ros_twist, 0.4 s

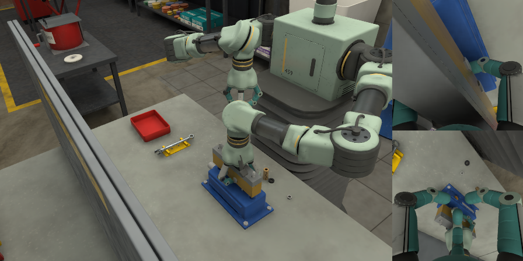R 340 -20 218, 0 0 -100, -26 97 0, 27, tips 0 -21 133, 19 11 133, -18 11 132. L 462 109 77, 0 -1 -100, 100 0 0, 29, tips 0 22 131, 20 -11 132, -20 -11 131. Base. Camera 893 621 777, -40 -69 -60, -83 55 -7

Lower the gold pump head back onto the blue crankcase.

right_twist: {linear: {x: 0.000, y: 0.000, z: 0.000}, angular: {x: 0.00, y: 0.00, z: 0.00}}
right_gripper: {position: 0.030}
right_thumb: {thumb_x: 0.000, thumb_y: -0.006, thumb_z: 0.000}
right_index: {index_x: 0.003, index_y: 0.002, index_z: 0.000}
right_middle: {middle_x: -0.007, middle_y: 0.004, middle_z: 0.000}
left_twist: {linear: {x: 0.000, y: 0.000, z: 0.000}, angular: {x: 0.00, y: 0.00, z: 0.00}}
left_gripper: {position: 0.060}
left_thumb: {thumb_x: 0.000, thumb_y: 0.048, thumb_z: 0.026}
left_index: {index_x: 0.042, index_y: -0.029, index_z: 0.023}
left_middle: {middle_x: -0.046, middle_y: -0.025, middle_z: 0.022}
cmd_vel: {linear: {x: 0.000, y: 0.000}, angular: {z: 0.000}}
